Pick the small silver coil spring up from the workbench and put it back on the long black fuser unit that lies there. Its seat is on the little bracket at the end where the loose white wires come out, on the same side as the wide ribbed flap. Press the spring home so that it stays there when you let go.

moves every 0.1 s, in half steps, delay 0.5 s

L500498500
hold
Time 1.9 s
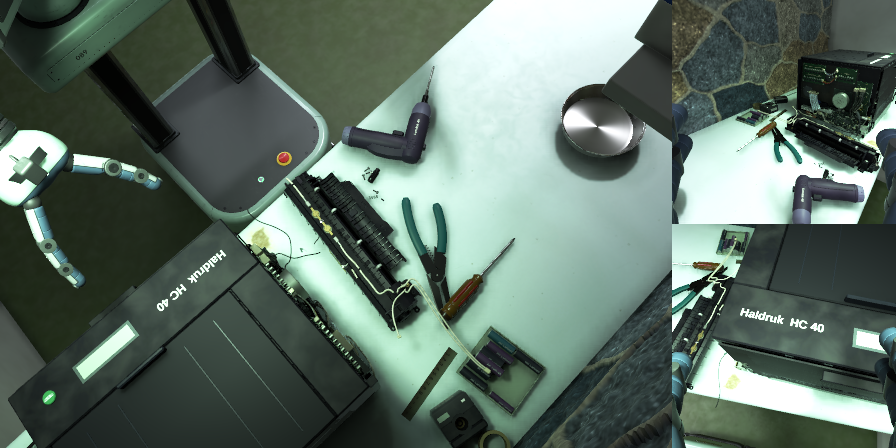C571 R417653299555573460446495416126t500425646i512574647m488574647e378618345 L534668413487507401401505514126t500575645i512426647m488426647e517661474

R500498500
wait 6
Rt500501500i500499500m500499500 L499500498t500499500i500501500m500501500
R509500509503502501500t500512500i500488500m500488500 L498502495503502497500t500488500i500512500m500512500
R520502520508502503500 L492504488505504491500
R543506542515504504500t500511499i500489499m500489499 L486510478507508481500t500489500i500511500m500511500
R563510561523506507500t500507499i500490499m500490499 L479516468510510474500t500492499i500511499m500511499
R581516582528510509500t500506500i500496500m500496500 L473520460513514466500t500494500i500511500m500511500
R589522594532510512500t500506500i500495500m500495500 L470522454516516462500t500494500i500511500m500511500
R592532601531512515500t500503500i500499500m500499500 L466524450519518459500t500494500i500512499m500512499
R592542601529512515500t500504502i500490501m500490501 L466526450518518457500t500493500i500512496m500512496
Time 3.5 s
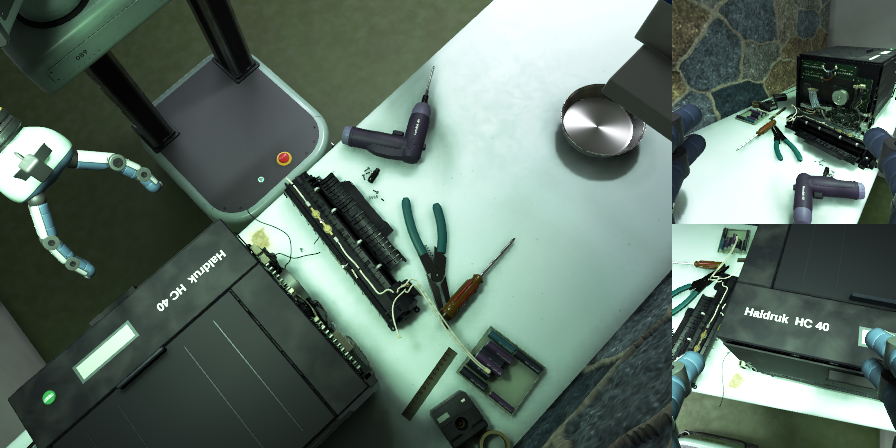C571 R420654301554575462445497417108t500437646i512562647m488562647e381617347 L533669412485509402402509515109t500564646i512438647m488438647e517660473

R587556599527512516500t500500499i500497500m500497500 L466528450518518457500t500492500i500512492m500512492
R581568595525512517500t500502500i500497500m500497500 L468528449515520456500t500492500i500514485m500514485
R570586587523512518500t500517499i500488500m500488500 L468528449513522457500t500491497i500512487m500512487
R560602578522512519500t500501500i500502500m500502500 L471528450513522457500t500491494i500510492m500510492
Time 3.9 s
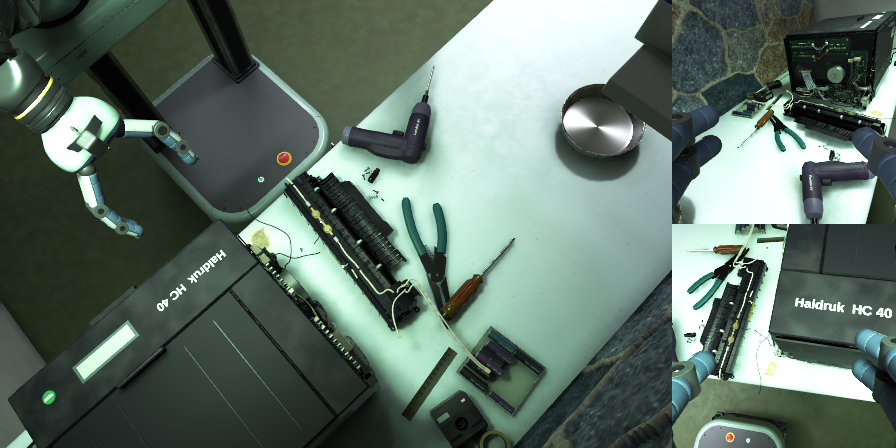C571 R434657316547584472440507420095t500444646i512556647m488556647e394616353 L529673405480521404407526525089t500556646i512450647m488450647e516658466

R548618562519512518500i500503500m500503500 L471530450514522458500t500491490i500510497m500510497
R540628545515510519500 L471530450512524459500t500489487i500513499m500513499
R536634530514510520500 L471530450512524459500t500489489i500512500m500512500
R532638518512510521500 L471532451510526458500t500491493i500505500m500505500
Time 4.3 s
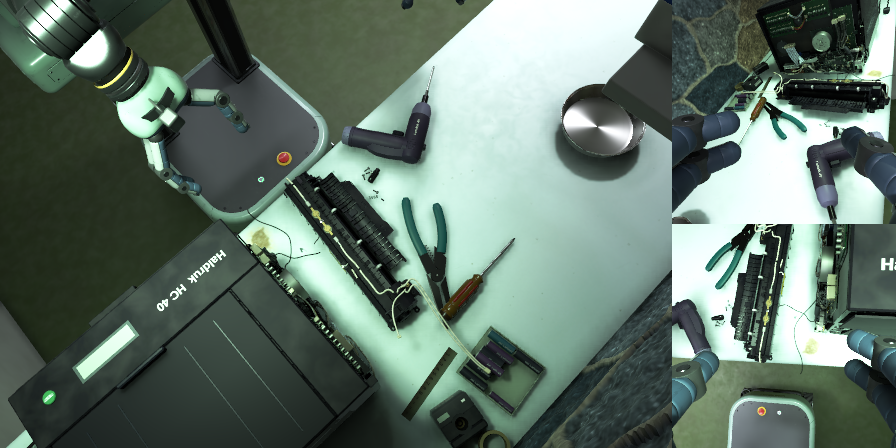C571 R445666330538590480435512425089t500445646i512551647m488551647e405619359 L524677398477533408417543536065t500548646i512466636m488466636e513656459

R533640509510512522500 L471532451510526458500t500493497i500505500m500505500
R529640502508512523500 L474532452510528458500t500494500
R527634497505510522500 L473532451510528460500t500495500
R524622494505508520500 L476532452509528461500t500492500i500502500m500502500
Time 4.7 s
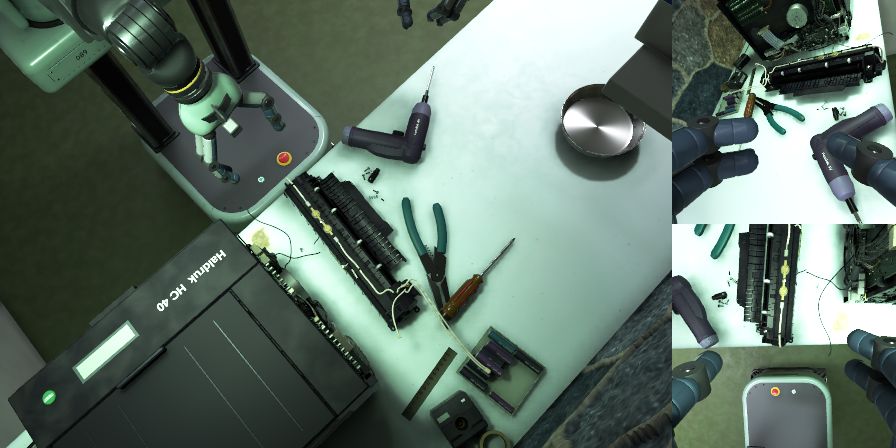C571 R454688340526596488428511432089t500446646i512552647m488552647e420634364 L519683389475546415437559551036t500533632i512480631m488480631e510654448

R519596494503506516500 L474534452509528461500t500493500
R513568494502506510500 L476534452507530462500t500494500
R507538497 L474536452506530460500t500495500
L476536452506530460500t500499499i500501499m500501499
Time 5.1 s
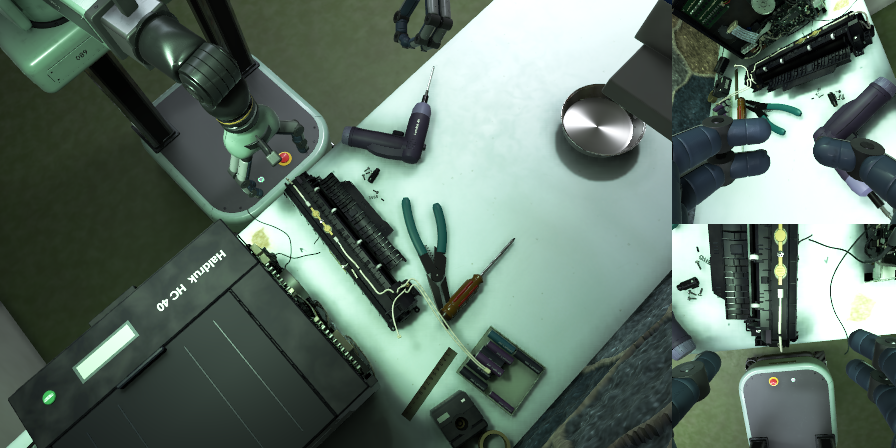C571 R458708341515599492423506436090t500446646i512553647m488553647e428646362 L515688382474555421457567561024t500526630i512484631m488484631e508653441

L477536453507532462500t500496497i500504498m500504498
L477536453507532462500t500499499i500501499m500501499
L478538453505532463500t500496499i500503499m500503499
L477538453505532463500t500499501i500498501m500498501
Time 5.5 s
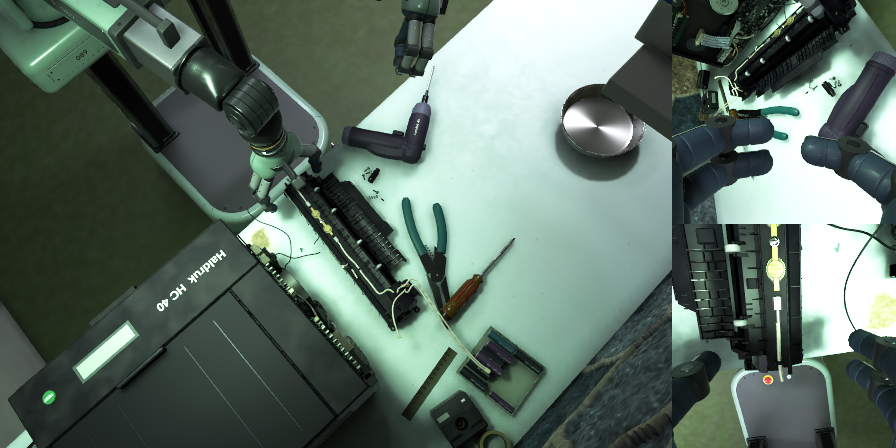C571 R461724340506600493421500439090t500446646i512553647m488553647e437659359 L511694374475564428483571569016t500519630i512486631m488486631e504654432

L479538454505534463500t500500501
L479538454506534464500
L479540454504534465500
L479540454504534465500
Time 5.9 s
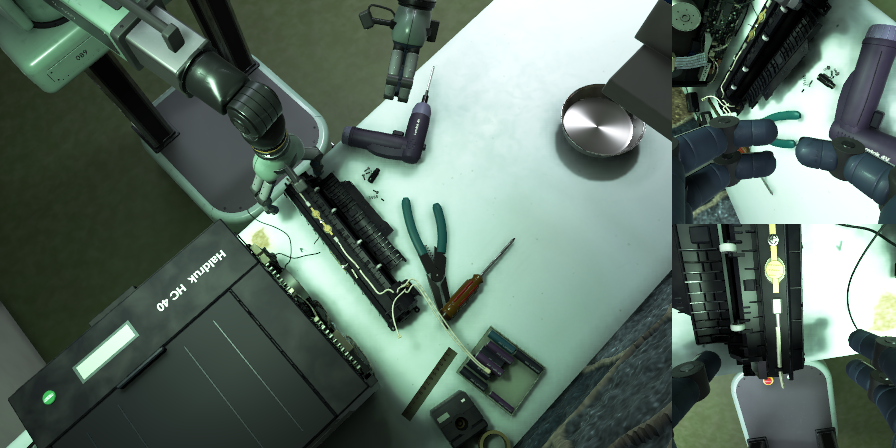C571 R461725340506600493420500440090t500446646i512553647m488553647e438661359 L507702366478573435514568572011t500516628i512488629m488488629e500655420

L479542454503534463500
L479540454503534463500
L479540454502536466500
L481542454502536466500
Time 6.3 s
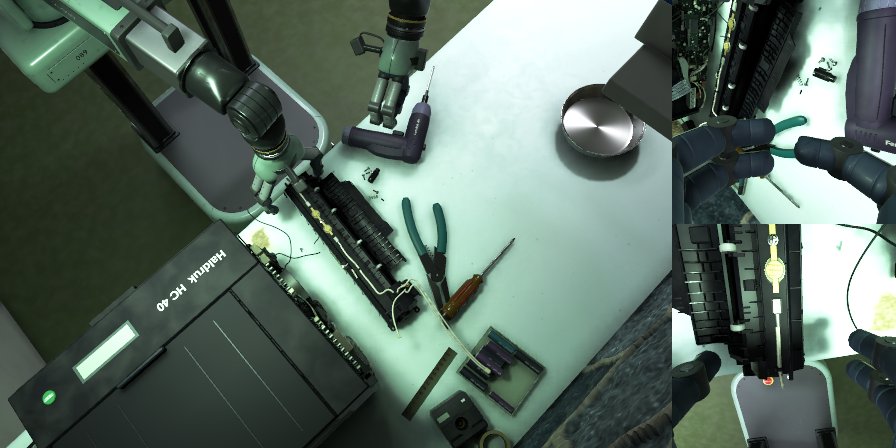C571 R461725340506600493420500440090t500446646i512553647m488553647e438661359 L504707359482578440537562569012t500515629i512486630m488486630e497657413

L481544454502536466500
L481544454504536465500
L481542454502536466500
L482542455502536466500
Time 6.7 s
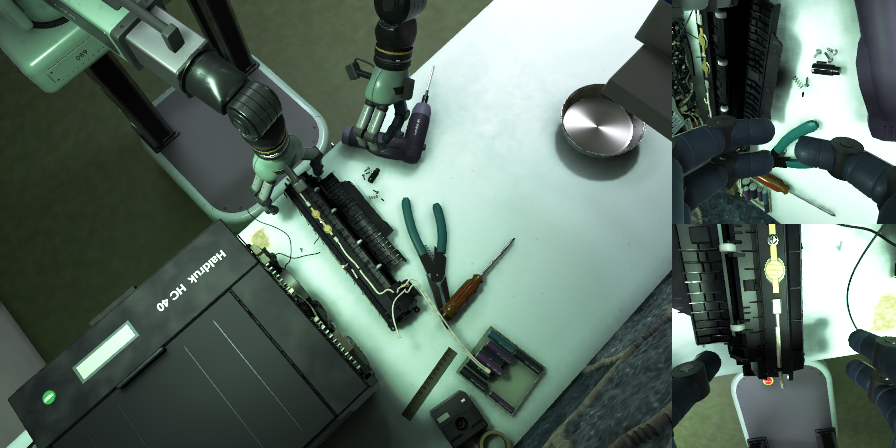C571 R461725340506600493420500440090t500446646i512553647m488553647e438661359 L501714352487582445561551561012t500515629i512486630m488486630e492661404

L481540458503534468500
L483536462502532471500
L486528469503526477500
L490520478501518484500
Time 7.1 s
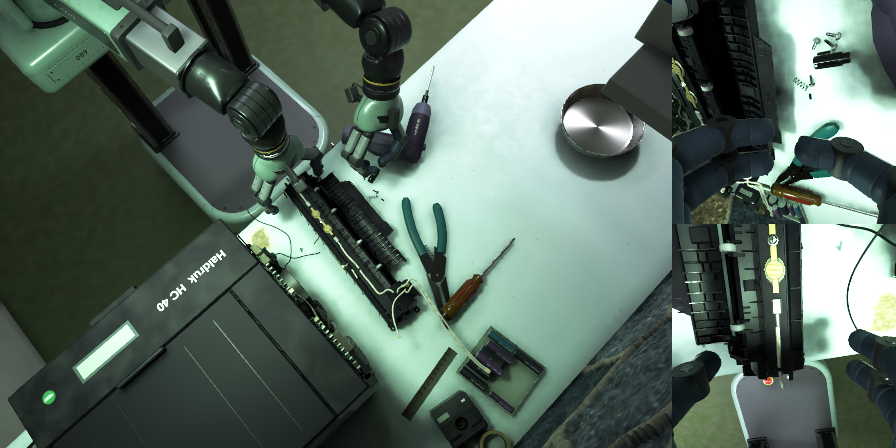C571 R461725340506600493420500440090t500446646i512553647m488553647e438661359 L498723344492586449583534545012t500515629i512486630m488486630e487666394

hold
L498504495500504496500
hold
hold
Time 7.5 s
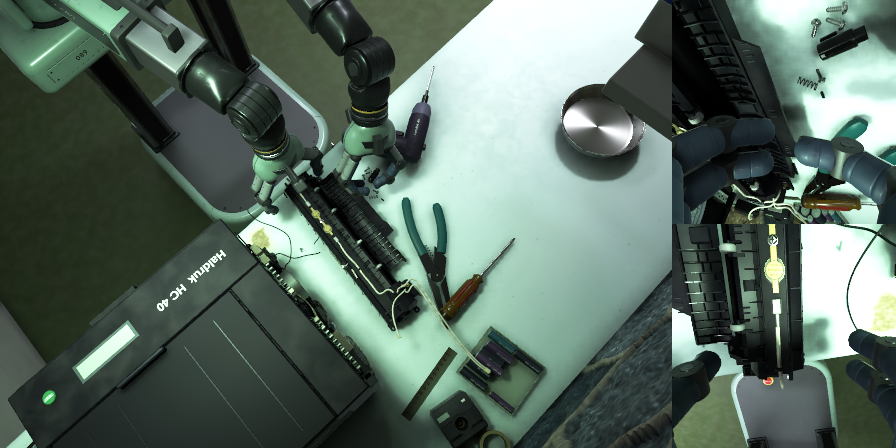C571 R461725340506600493420500440090t500446646i512553647m488553647e438661359 L496728338497587451593520531012t500515629i512486630m488486630e483670389

hold
hold
hold
hold
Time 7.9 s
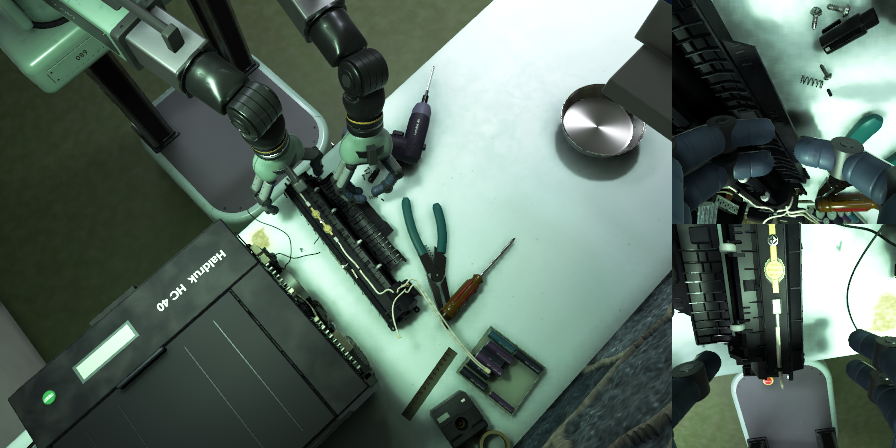C571 R461725340506600493420500440090t500446646i512553647m488553647e438661359 L495730336499588452596515525012t500515629i512486630m488486630e481672386

hold
R506500508t500504500i500499500m500499500 Lt500506500i500494500m500494500
R509508516t500511500i500494500m500494500
R513522518t500505500i500498500m500498500
R512536517t500510500i500493500m500493500
R508540512t500499500i500498500m500498500
R505534506t500495500i500501500m500501500 L500498500
R502522504
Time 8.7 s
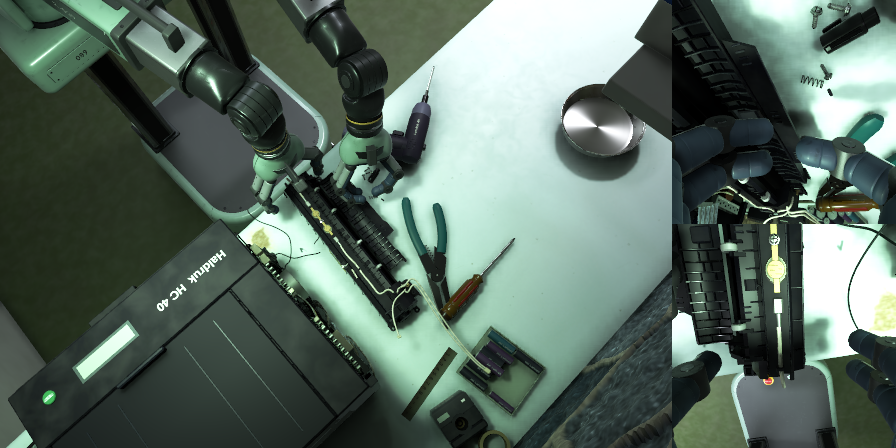C571 R461725341506600493420500440088t500448646i512552647m488552647e438661359 L495730336499588452596515525017t500518629i512484630m488484630e481672386

hold
hold
Rt500507500i500495500m500495500
R500500500t500513500i500489500m500489500
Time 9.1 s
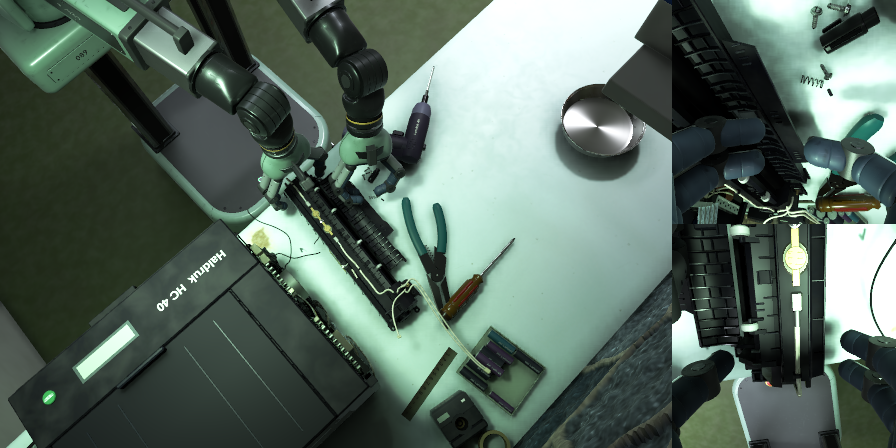C571 R463731343505600493420500440075t500455646i512547647m488547647e439665361 L495730336499588452596515525024t500521629i512480630m488480630e481672386

Ri500489500m500489500
Ri500489500m500489500
Rt500502500i500488500m500488500
Rt500499500i500500499m500500499
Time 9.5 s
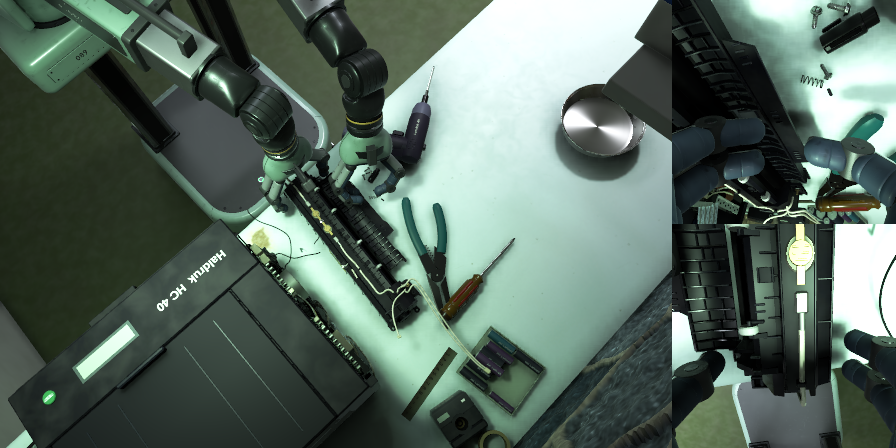C571 R463733343506600493420500440084t500449646i512550647m488550647e440667362 L495730336499588452596515525024t500521629i512480630m488480630e481672386

Rt500514497i500491498m500491498
Rt500531492i500482496m500482496
Rt500540486i500473493m500473493
Ri500473493m500473493
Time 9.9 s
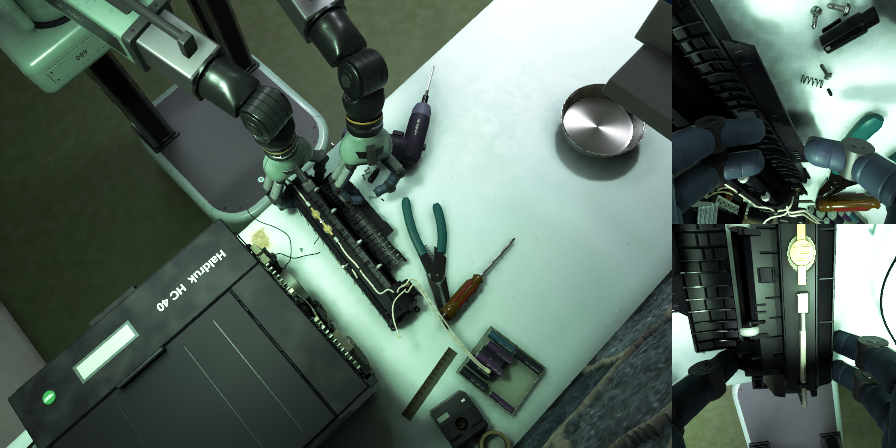C571 R463733343506600493420500440061t500460646i512538647m488538647e440667362 L495730336499588452596515525024t500521629i512480630m488480630e481672386

R497498499t500539486i500469492m500469492
R487498495500498500500
R475498489500494500500
R459498483500490500500
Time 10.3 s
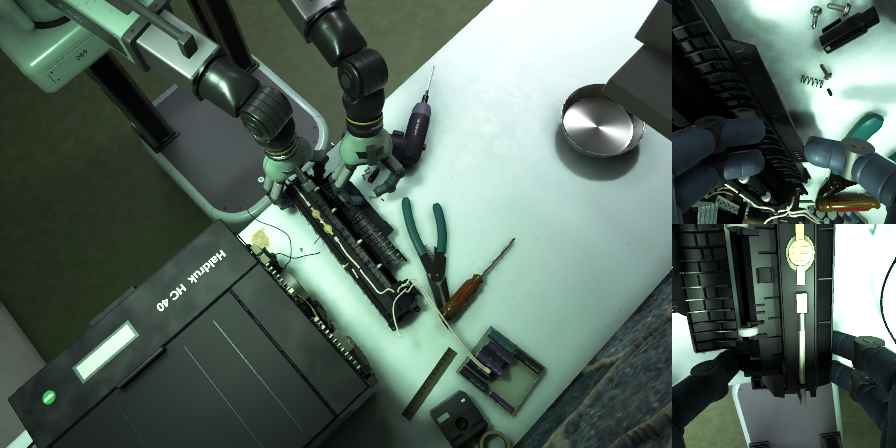C571 R463733343506600493420500440057t500462645i512536646m488536646e440667362 L495730336499588452596515525024t500521629i512480630m488480630e481672386

R447498480500486500500
R439498477500486500500 L502506504
R439498477500484500500 L505514506
R444498477500486500500 L509526509
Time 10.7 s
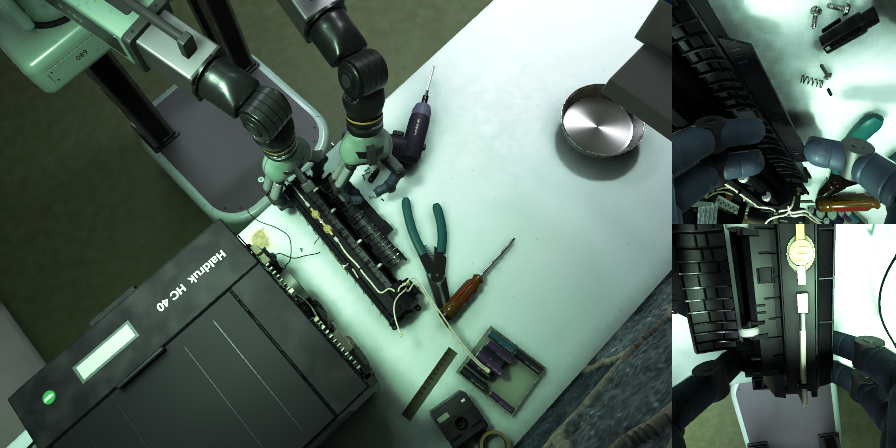C571 R462733343505600493421500438056t500463645i512536646m488536646e438667361 L495730336499588452596515525024t500521629i512480630m488480630e481672386

R452498482500490500500 L509534511
R468498488500494500500 L510534513
L509528511
L506518508
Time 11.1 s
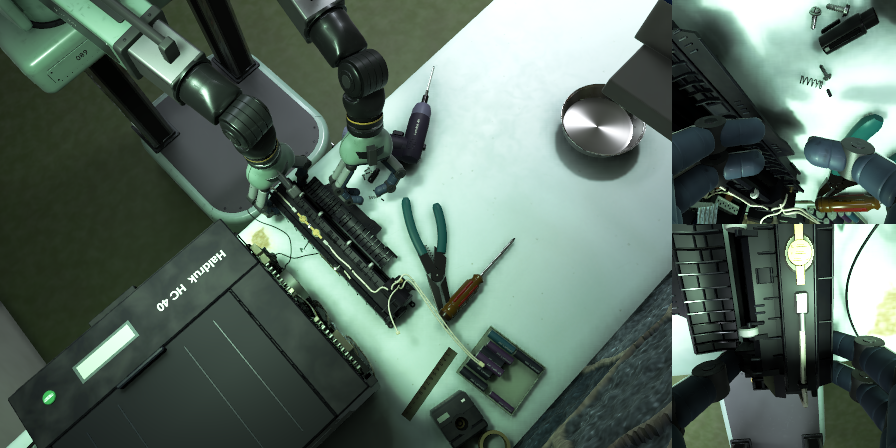C571 R454733339506600494427500432056t500463645i512536646m488536646e431667359 L495731336499588452596515525024t500521629i512480630m488480630e482673386

hold
R497498499
L500500500
hold
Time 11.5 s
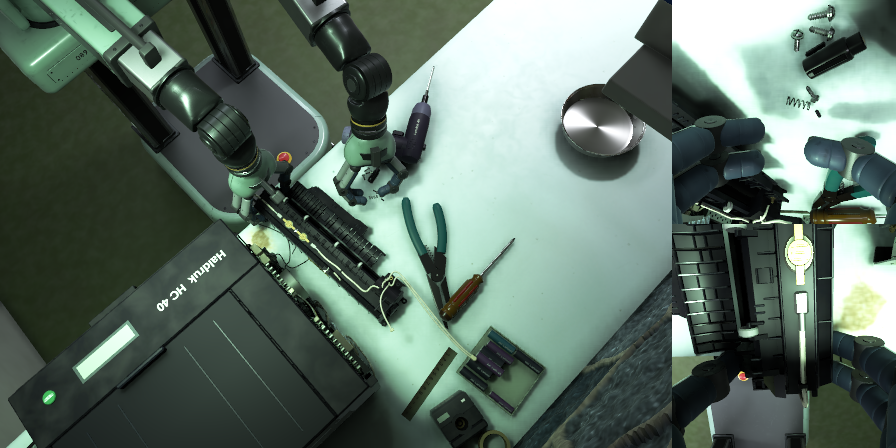C571 R448733337506600494431500428056t500463645i512536646m488536646e426667357 L497737338499587452596515525024t500521629i512480630m488480630e483677387

hold
hold
L499504503500502500500
L500512504
L500518504500504500500
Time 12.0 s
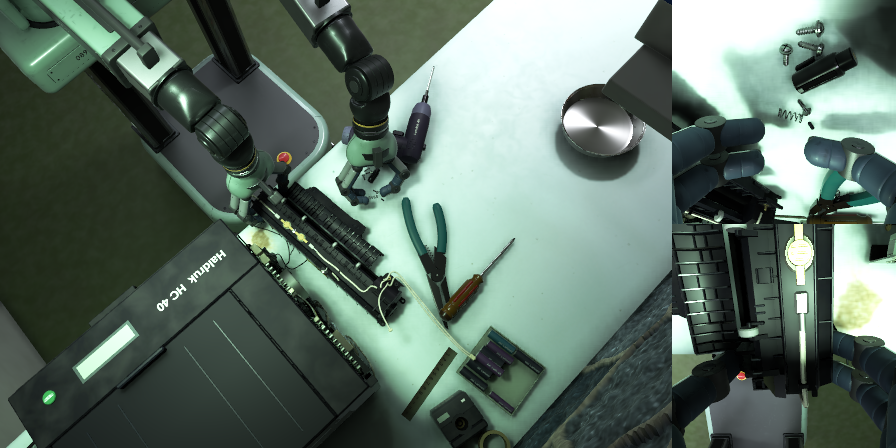C571 R448733337506600494431500427056t500463645i512536646m488536646e426667357 L497738338499588452596515525024t500521629i512480630m488480630e483678388

L499520503500502500500
hold
L500508500
L500502500
Lt500494500i500505500m500505500
